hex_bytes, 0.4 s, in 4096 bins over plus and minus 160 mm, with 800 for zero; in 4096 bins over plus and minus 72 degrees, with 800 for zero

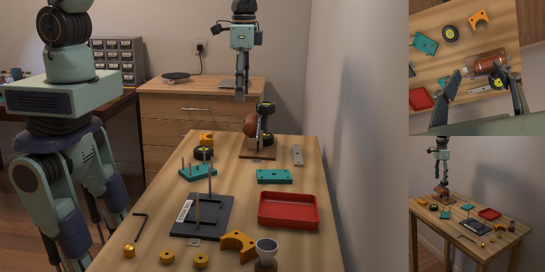R 103 246 1044, -1 100 0, 22 0 98, 76. Base. Camera 430, -1 34 94, 100 1 0

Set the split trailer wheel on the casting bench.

538A118407FA7FF7E572B800800800
